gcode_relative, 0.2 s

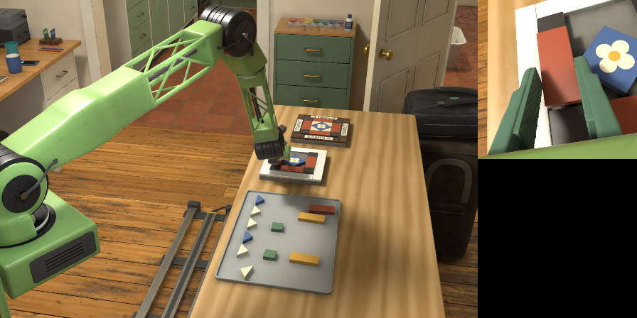R 1086 138 874, 69 43 -59, 53 -85 0, 33. Base. Camera -309 -1047 1886, 62 61 -49, 70 -71 -1

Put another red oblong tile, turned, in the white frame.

G91 G1 X-0.8 Y1.0 Z-3.4 A0.0 B0.0 C0.0 S28.7
